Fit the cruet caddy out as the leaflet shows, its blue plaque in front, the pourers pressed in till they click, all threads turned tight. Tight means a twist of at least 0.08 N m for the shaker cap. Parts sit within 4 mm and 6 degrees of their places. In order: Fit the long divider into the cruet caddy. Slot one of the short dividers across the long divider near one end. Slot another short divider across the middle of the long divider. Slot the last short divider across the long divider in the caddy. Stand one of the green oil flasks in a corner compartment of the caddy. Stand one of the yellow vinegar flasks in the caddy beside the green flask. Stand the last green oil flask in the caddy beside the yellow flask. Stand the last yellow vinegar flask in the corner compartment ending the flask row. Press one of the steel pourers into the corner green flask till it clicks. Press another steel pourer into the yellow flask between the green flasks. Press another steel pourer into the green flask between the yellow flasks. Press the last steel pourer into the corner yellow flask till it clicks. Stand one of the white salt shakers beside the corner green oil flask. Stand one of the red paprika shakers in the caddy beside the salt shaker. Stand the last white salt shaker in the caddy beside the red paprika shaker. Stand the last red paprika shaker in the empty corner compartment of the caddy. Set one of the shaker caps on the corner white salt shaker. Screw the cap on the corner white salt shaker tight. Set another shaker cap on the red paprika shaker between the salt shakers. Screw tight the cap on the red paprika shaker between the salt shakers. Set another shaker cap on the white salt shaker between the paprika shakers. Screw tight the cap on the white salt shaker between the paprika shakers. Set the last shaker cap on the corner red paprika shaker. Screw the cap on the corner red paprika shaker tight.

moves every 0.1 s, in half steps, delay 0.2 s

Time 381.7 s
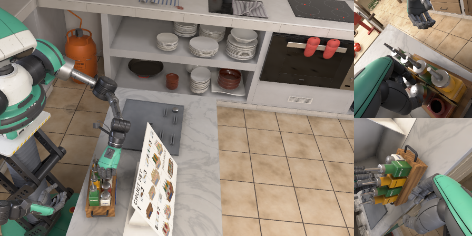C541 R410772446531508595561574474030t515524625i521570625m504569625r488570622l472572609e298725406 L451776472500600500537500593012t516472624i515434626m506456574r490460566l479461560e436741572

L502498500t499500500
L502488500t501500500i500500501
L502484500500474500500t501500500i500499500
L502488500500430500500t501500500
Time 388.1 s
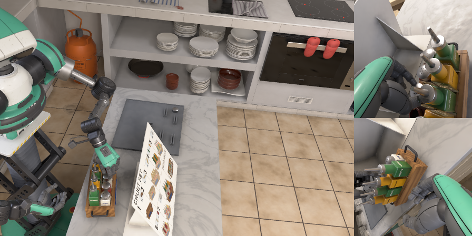C541 R410772446531508595562574474030t515524625i521570625m504569625r488570622l472572609e298725406 L452776472500600500435500576009t515470623i516436625m506456573r490460565l479461558e435743575

L502508500500616502500r500500497l501500497e520466484
L502504500500604502500t500497499i501504499m500500498r500500498l501500499
L502494500498566501500t499499500i500501500m500500502r500501501l500500501
L502484500498518501500t499500500i500499500r500500502
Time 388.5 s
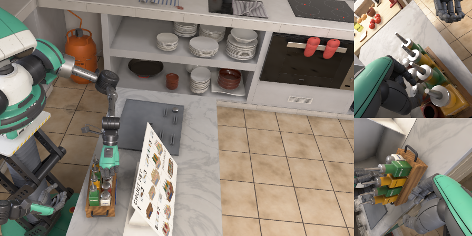C541 R410772446531508595561574474030t515524625i521570625m504569625r488570622l472572609e298725406 L451776472501600501509499600009t516471624i515436624m506456572r490460564l479461558e439735577

L502486500500458502500r500500502l500500502
L500492502500412500500t500501500i500498500l500500501e484524533
L498498501500386500500t500502501i500498501e470552524
L498498500500380498500t500501501r500499501
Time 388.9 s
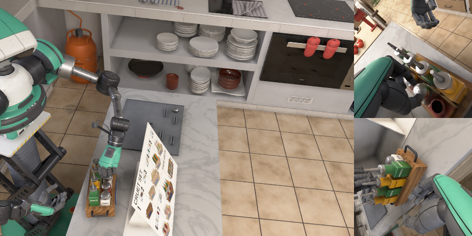C541 R410772445531508595561574474030t515524625i521570625m504569625r488570622l472572609e298725406 L452774472500600501526499597009t515471623i516436624m506456574r490460565l479461559e440734575

L500498498500378498500t500498500i500501500r500499500
L501500496499384498500t500499500i500501500
L500510498499422498500t500496499i500503499
L498520500500474498500t500492498i500507498m500500497r500500497l501500498
